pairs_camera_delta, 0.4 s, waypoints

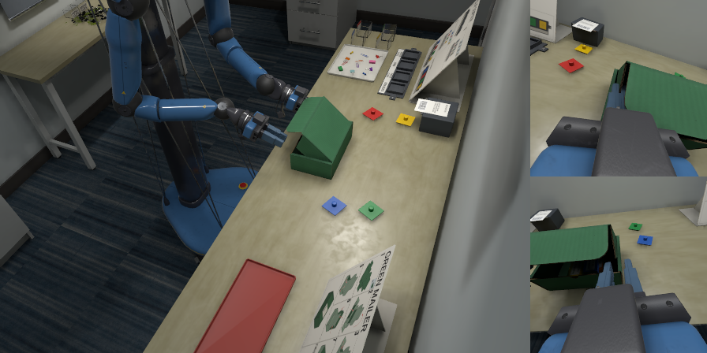R 54 -123 1442, 88 48 -6, -39 64 -66, 23. L 205 -242 1558, 90 42 -7, -36 66 -66, 2. Base. Camera 1923, -8 -68 -73

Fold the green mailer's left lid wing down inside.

R: position x=-6 y=-73 z=+21 rotation rx=-15.2 ry=-28.5 rz=+3.0 grip=+27 | L: position x=+0 y=+0 z=+1 rotation rx=-0.1 ry=-0.1 rz=+0.1 grip=-2 | base forward=+0 left=+0 turn_left=+0.0
